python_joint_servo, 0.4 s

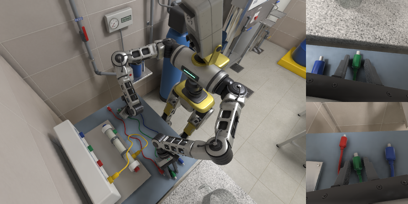R joints 90 22 -126 100 -114 96 159, 432 -234 18, 18 -67 -72, -97 -26 0, 33. L joints 90 26 -125 96 -113 96 158, 439 269 17, 10 70 -71, 99 -13 0, 38. Torso joints 453. Base. Camera 653 303 911, -40 -42 -82, -76 65 4
right.servo_j([1.574, 0.391, -2.194, 1.738, -1.997, 1.670, 2.776])
right.gripper.move(0.033)
left.servo_j([1.563, 0.457, -2.190, 1.669, -1.974, 1.673, 2.766])
left.gripper.move(0.038)
torso.move(0.453)
base.move(0.000, 0.000, 0.000)

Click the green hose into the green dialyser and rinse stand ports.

right.servo_j([1.571, 0.390, -2.195, 1.735, -1.998, 1.669, 2.776])
right.gripper.move(0.000)
left.gripper.move(0.000)
